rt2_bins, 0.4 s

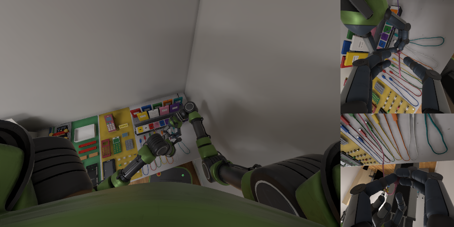R 349 13 145, -60 22 -77, 0 -96 -27, 0, tips 0 -9 130, 12 6 129, -12 11 131. L 312 17 199, 58 -4 -81, -67 -58 -46, 26, tips 0 22 146, 12 -21 146, -12 -21 147. Base. Head 3 62. Camera 97 4 953, 47 2 -88, 5 -100 0

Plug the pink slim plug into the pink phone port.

0 128 128 129 128 128 128 255 128 128 128 128 128 128 128 128 128 127 128 128 128 128 128 201 128 128 128 128 128 128 128 128 128 128 128 128 128 128
